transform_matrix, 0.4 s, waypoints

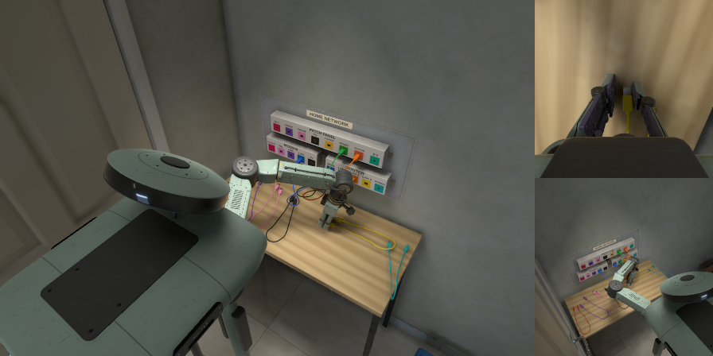R 738 -53 24, -4 24 -97, 99 14 0, 27. Base. Camera -167 -499 1123, 59 48 -65, 59 -81 -6
matrix: -0.133 0.990 -0.035 0.738 0.961 0.138 0.238 -0.053 0.240 -0.002 -0.971 0.024; gripper: 0.027
base: 0.000 0.000 0.000

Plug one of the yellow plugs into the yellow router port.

matrix: -0.182 0.982 -0.059 0.751 0.939 0.191 0.286 -0.090 0.292 -0.004 -0.956 0.024
